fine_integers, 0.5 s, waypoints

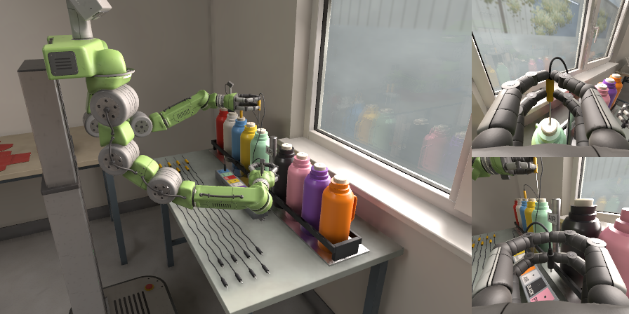R 596 -208 218, 56 83 0, 83 -56 0, 0, tips 18 -6 129, 18 4 129, -18 10 129, -18 -11 129. L 702 53 405, 78 -62 1, -62 -78 -2, 1, tips 18 7 146, 18 -10 146, -18 -13 146, -18 12 146. Base. Camera -20 -1279 791, 39 83 -39, 91 -42 -1
59646,-20846,21793,-16392,-8639,-16311,0,1763,-618,12943,1842,428,12948,-1842,1016,12893,-1842,-1066,12894,70195,5271,40519,18280,-6572,18495,125,1849,733,14630,1842,-992,14611,-1842,-1264,14640,-1842,1228,14644,0,0,0

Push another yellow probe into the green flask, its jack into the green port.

59638,-20842,21789,-16389,-8659,-16310,0,1823,1436,11177,1842,-2527,10177,-1842,-1944,10437,-1842,1878,10452,71402,4321,40413,18620,-6230,18830,0,1826,68,14390,1842,-110,14227,-1842,-236,14262,-1842,175,14247,-8,-7,0
